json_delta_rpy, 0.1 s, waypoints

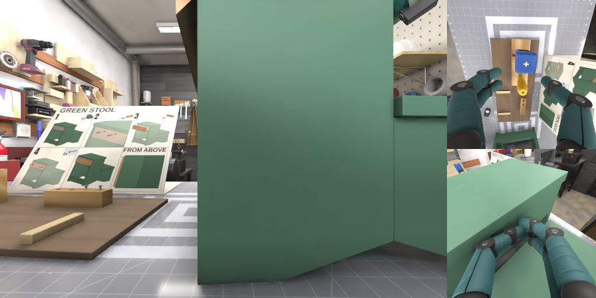R 553 24 1244, 22 85 -47, 97 -25 0, 0, tips 0 -2 142, 12 3 147, -12 1 146. L 263 702 1228, 6 10 -99, 93 35 9, 65, tips 0 42 146, 12 -41 147, -12 -40 147. Base. Head 25 0. Camera 188 37 1080, 91 42 0, 42 -91 0

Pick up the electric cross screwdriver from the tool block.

{"right": {"position": {"x": -1.1, "y": 3.0, "z": -0.3}, "rotation": {"roll": -0.3, "pitch": 0.3, "yaw": -0.2}, "thumb": {"thumb_x": 0.0, "thumb_y": -3.7, "thumb_z": 1.0}, "index": {"index_x": 0.0, "index_y": -4.9, "index_z": -2.2}, "middle": {"middle_x": 0.0, "middle_y": -0.1, "middle_z": -0.8}}, "left": {"position": {"x": -0.3, "y": 18.2, "z": -18.1}, "rotation": {"roll": 0.4, "pitch": -0.3, "yaw": 0.2}, "grip": 0.46, "thumb": {"thumb_x": 0.0, "thumb_y": -3.0, "thumb_z": 0.0}, "index": {"index_x": 0.0, "index_y": 2.0, "index_z": 0.0}, "middle": {"middle_x": 0.0, "middle_y": 2.0, "middle_z": 0.0}}, "base": {"forward": -0.4, "left": 0.3, "turn_left": 0.0}, "head": {"pan": -0.1, "tilt": 0.0}}
